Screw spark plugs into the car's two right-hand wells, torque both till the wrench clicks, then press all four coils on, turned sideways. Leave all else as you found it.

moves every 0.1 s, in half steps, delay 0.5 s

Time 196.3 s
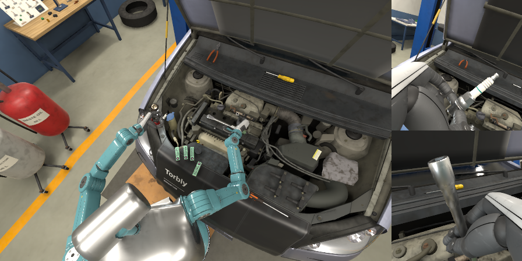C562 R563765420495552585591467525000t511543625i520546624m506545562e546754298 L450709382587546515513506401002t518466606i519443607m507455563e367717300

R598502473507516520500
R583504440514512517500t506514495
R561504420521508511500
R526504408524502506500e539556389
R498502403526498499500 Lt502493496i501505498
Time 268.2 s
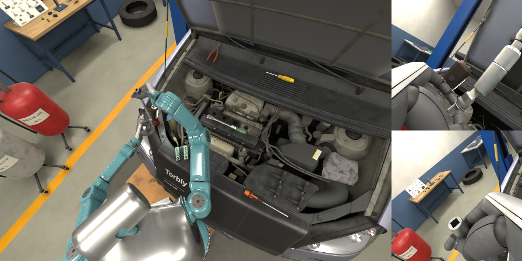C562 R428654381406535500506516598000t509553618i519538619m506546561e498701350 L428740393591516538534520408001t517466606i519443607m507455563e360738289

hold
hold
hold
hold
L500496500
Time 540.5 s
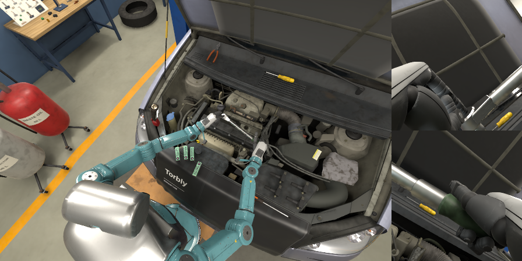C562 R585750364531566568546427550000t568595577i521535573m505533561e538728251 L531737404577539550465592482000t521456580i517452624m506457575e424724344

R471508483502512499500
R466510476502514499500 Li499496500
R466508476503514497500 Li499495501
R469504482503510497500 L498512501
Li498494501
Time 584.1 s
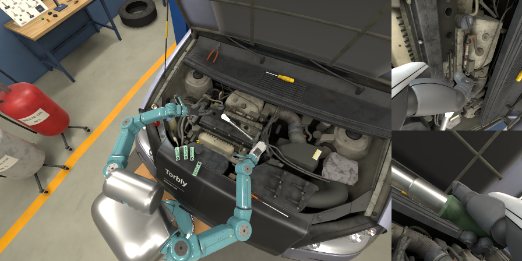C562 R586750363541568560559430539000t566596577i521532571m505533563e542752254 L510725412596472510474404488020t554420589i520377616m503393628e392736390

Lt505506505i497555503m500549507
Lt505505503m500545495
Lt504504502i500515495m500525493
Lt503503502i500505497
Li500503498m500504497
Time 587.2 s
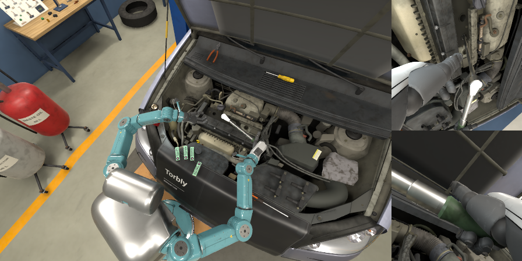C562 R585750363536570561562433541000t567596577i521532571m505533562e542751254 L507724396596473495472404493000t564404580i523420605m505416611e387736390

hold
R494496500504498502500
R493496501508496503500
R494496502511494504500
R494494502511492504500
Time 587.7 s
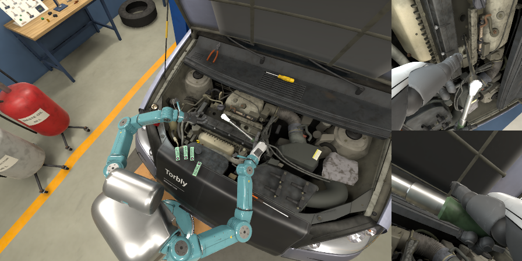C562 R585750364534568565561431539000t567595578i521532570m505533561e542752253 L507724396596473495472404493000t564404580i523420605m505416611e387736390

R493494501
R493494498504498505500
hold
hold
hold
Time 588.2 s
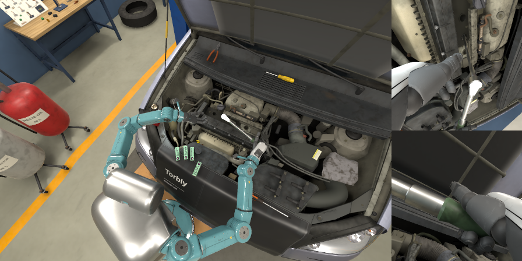C562 R584750365531565570561430537000t567595578i521532570m505533560e542754252 L507724396596473495472404493000t564404580i523420605m505416611e387736390

R493490498
R493488498505498503500
R492486497
R492486497505496503500
hold
R494490500504498505500
hold
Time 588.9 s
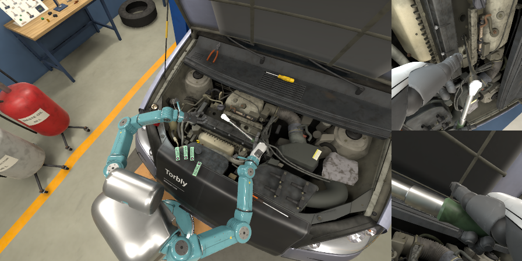C562 R584751365530564570561430537000t567595578i521532570m505533560e541754252 L507724397596473495472404493000t564404580i523420605m505416611e387736390

hold
hold
R493492498499498508500
R493492498493498514500
R495492497490498516500
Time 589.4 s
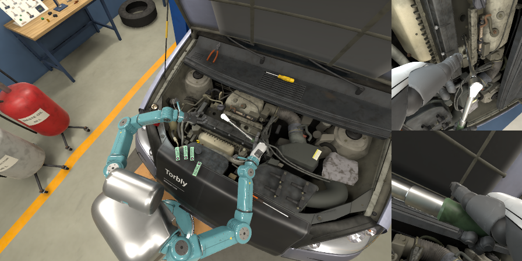C562 R584749365529564571561430537000t567595578i521532570m505533560e542754251 L507724396596473495472404493000t564404580i523420605m505416611e387736390

R495492497489498518500
R495492497489498518500e511464501
R495494497490498516500
R495494497495498512500
L499500498
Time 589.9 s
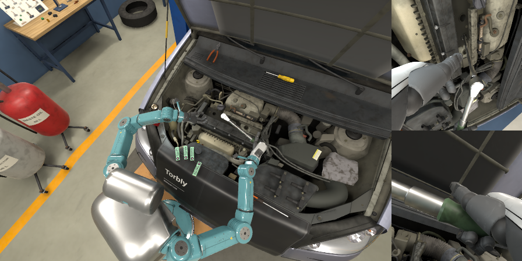C562 R583750364526568568565435540000t567595579i521532570m505533560e542752252 L507724396596473495472404493000t564404580i523420605m505416611e387736390

R497494500
hold
hold
R496494498495498512500
R495496497489498521500
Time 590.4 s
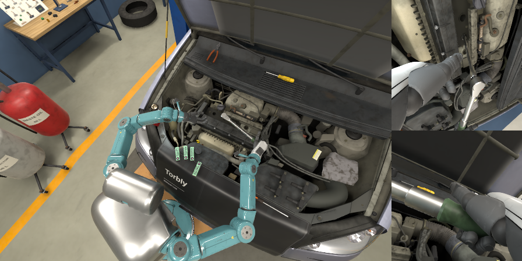C562 R582750363519577561570446546000t567595579i521532570m505533560e544746253 L507724396596473495472404493000t564404580i523420605m505416611e387736390

R495496497484498524500
R495496497481498524500
R493494495483498523500
R495490494486498523500
R496490495490500516500
hold
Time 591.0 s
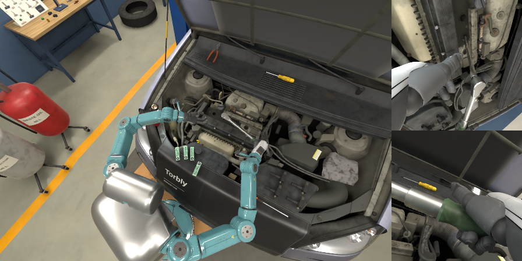C562 R582750363515580558573452548000t566595579i521532570m505533560e545743254 L507724396596473495472404493000t564404580i523420605m505416611e387736390

hold
hold
hold
hold
R497494500
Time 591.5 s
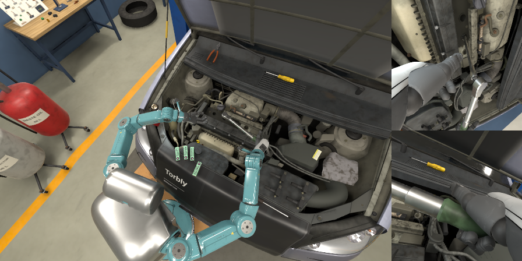C562 R580750362501590545579472555000t566595579i521532570m505533560e544736259 L507724396596473495472404493000t564404580i523420605m505416611e387736390

hold
hold
R497494500
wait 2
R481494485503508503500
R465494469501518502500
R457496463501524502500e508506472
R455496467500524503500e504504480
R455498467500524503500e504504489
R458498470500522503500e502504496
R473496481500514503500e500502497
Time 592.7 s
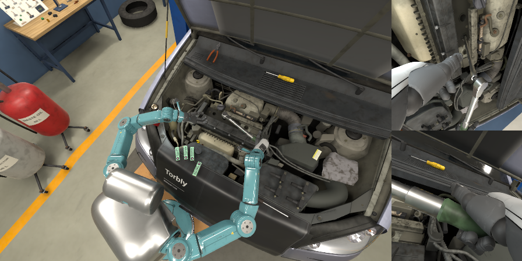C562 R579750361501590544580473553000t566595579i521532570m505533560e544736258 L507724396596473495472404493000t564404580i523420605m505416611e387736390

hold
hold
hold
R499496498
hold
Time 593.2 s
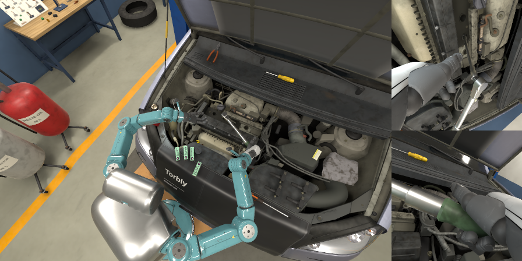C562 R568749352511590542589473535000t566595579i521532570m505533560e546738254 L507724396596473495472404493000t564404580i523420605m505416611e387737390

R495496497503502500500
R479496489503510500500
R460498479503520503500
R449496475503524503500
R446496478503526503500
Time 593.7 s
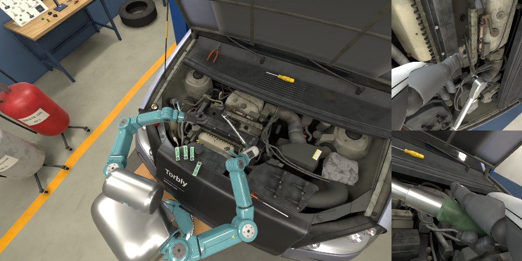C562 R567749351512591541590473533000t566595579i521532570m505533560e546738254 L507724396596473495472404493000t564404580i523420605m505416611e387736390

R446496481503526503500e490498528
R446496484501526502500e488496532
R446496484501526502500e485498537
R443494489503524503500e486482539
R439496495503524503500e495418531
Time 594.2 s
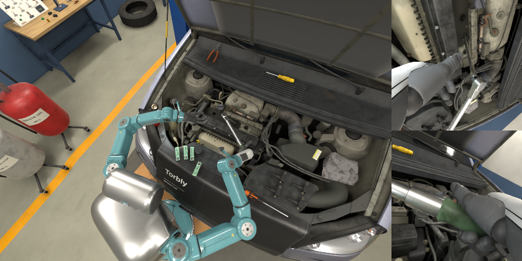C562 R559749347518590539594473521000t566595579i521532570m505533560e545739256 L507724396596473495472404493000t564404580i523420605m505416611e387736390

R444496493501524502500e494378527
R470494489501518502500e493412514
R492494494e497466503
Re502494496
hold
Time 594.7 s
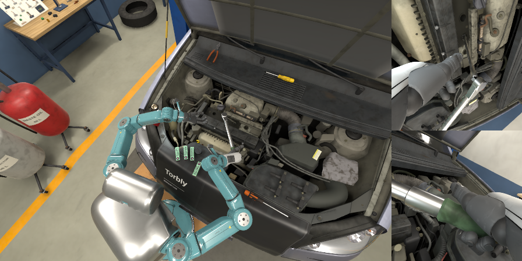C562 R545750343525591534596474499000t566595579i521532570m505533560e541737264 L507724396596473495472404493000t564404580i523420605m505416611e387736390

hold
hold
R499486498e502490496
R494478500506502500500e499476498
R473474500506510500500e483444514
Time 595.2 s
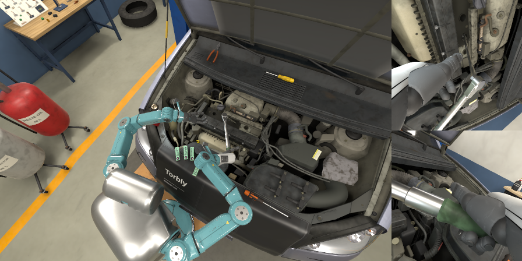C562 R540750342528591530596473490000t566595579i521532570m505533560e540720268 L507724396596473495472404493000t564404580i523420605m505416611e387736390

R455478500506518500500e465420530
R446484499506522500500e454414535
R446492499504524502500e448432540
R446494502504524502500e443444542 Le500502500
R447494506504524502500e439454543
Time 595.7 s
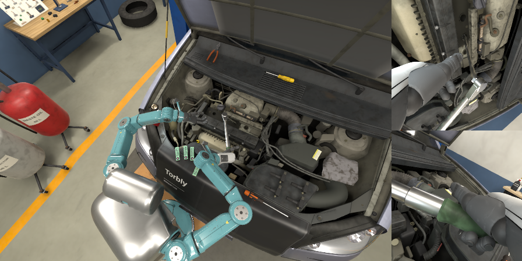C562 R539748342528591530596474489000t566595579i521532570m505533560e540718269 L507724396596473495472404493000t564404580i523420605m505416611e387736390

R447492509506524500500e435458541
R447494509506524500500e432466541
R447494512506524500500e432474538
R451494514504522502500e437482534
R468494509504514499500e459490520
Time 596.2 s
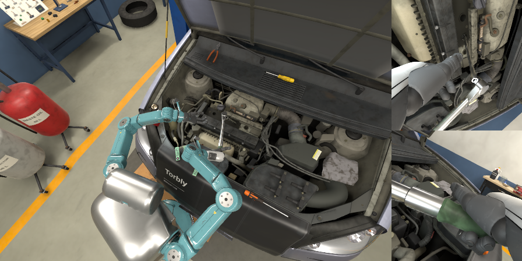C562 R525746342534591524592474470000t566595579i521532570m505533560e527699279 L507724396596473495472404493000t564404580i523420605m505416611e387737390

Re486494505
R500496500507500499500
hold
R499496498507500499500
hold
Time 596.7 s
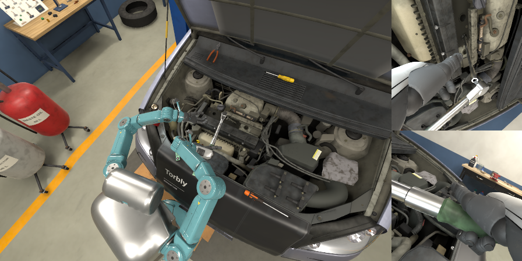C562 R512745345538591516583474451000t566595579i521532570m505533560e510692289 L507724396596473495472404493000t564404580i523420605m505416611e387737390

hold
R500494500506500498500
hold
R503496500
R507500499
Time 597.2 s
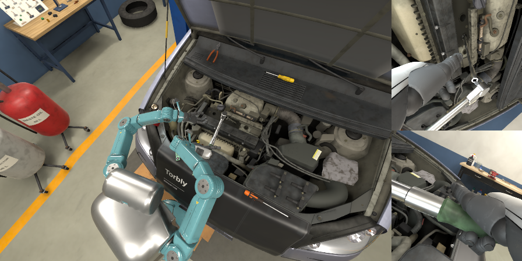C562 R512745345538591517583475450000t566595579i521532570m505533560e508691290 L507724396596473495472404493000t564404580i523420605m505416611e387737390

R510502499
R511506501
R508506501
R504504499
R499500498
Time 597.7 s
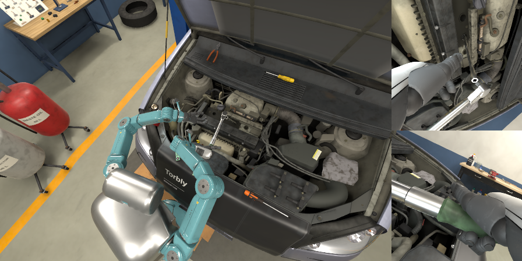C562 R513745345538591517583475450000t566595579i521532570m505533560e508691290 L507724396596473495472404493000t564404580i523420605m505416611e387737390

R499498498
hold
hold
hold
hold
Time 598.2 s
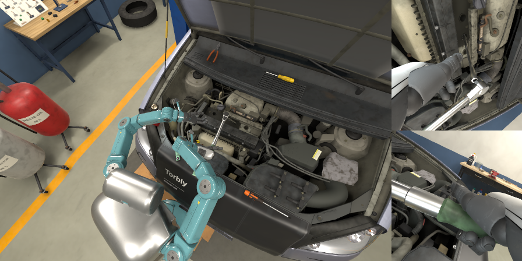C562 R515748345538591517583475450000t566595579i521532570m505533560e510693290 L507724396596473495472404493000t564404580i523420605m505416611e387737390

R497498500
R497500500504500499500
R497502497
R497502497503500500500
R499502498
R497502500
R497500500502500499500
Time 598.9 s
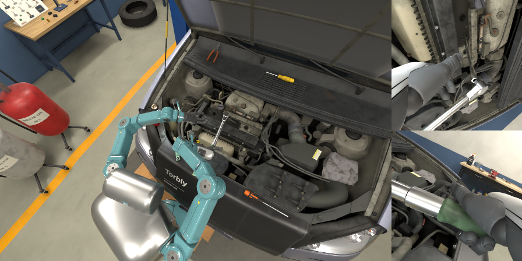C562 R515748345538591517583475450000t566595579i521532570m505533560e510693290 L507724396596473495472404493000t564404580i523420605m505416611e387737390

R499498498
hold
hold
hold
R503496503
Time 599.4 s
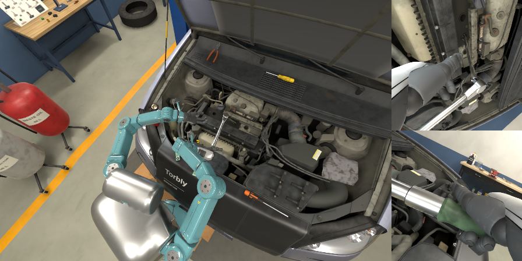C562 R514750345538591517583475450000t566595579i521532570m505533560e510694290 L507724396596473495472404493000t564404580i523420605m505416611e387737390

R504496505
R507494505e505510503
R507494505
R508494503
R507494505
hold
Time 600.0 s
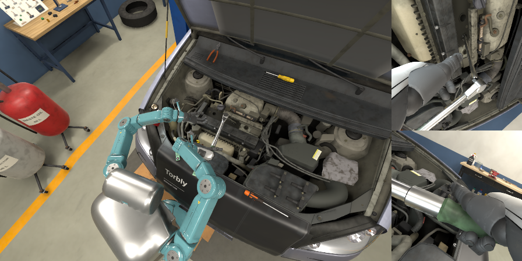C562 R515750345538591517583474450000t566595579i521532570m505533560e510694290 L507724396596473495472404493000t564404580i523420605m505416611e387737390

hold
hold
R507492508
R516486515
R519484518e501508504
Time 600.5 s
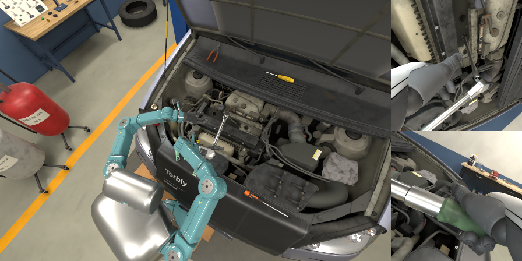C562 R517749346538591517583474451000t566595579i521532570m505533560e511695290 L507724396596473495472404493000t564404580i523420605m505416611e387737390

R519486518e501512507
R519488518e499512508
R520488520e497508508
R520488520e498510507
R520490517
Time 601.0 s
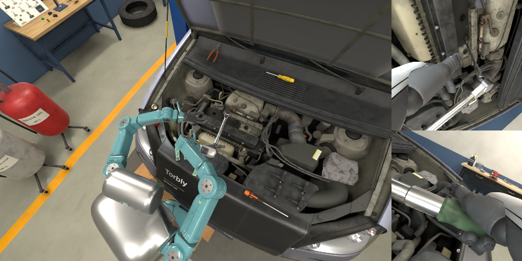C562 R519748348538591517583474451000t566595579i521532570m505533560e511695290 L507724396596473495472404493000t564404580i523420605m505416611e387737390

R519490518
R517490517498500501500
R511494509e497512508 Le499500498
hold
R501498502500502500500
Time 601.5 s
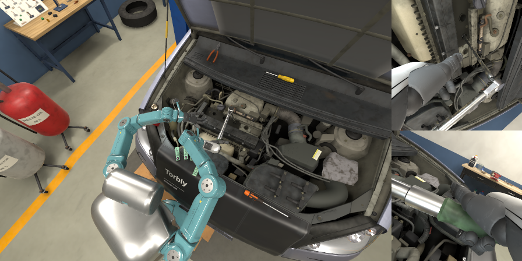C562 R524745353538591517583474451000t566595579i521532570m505533560e511698292 L507724396596473495472404493000t564404580i523420605m505416611e387737390

R500498500
hold
hold
R507502508502502499500
R515506514505500496500
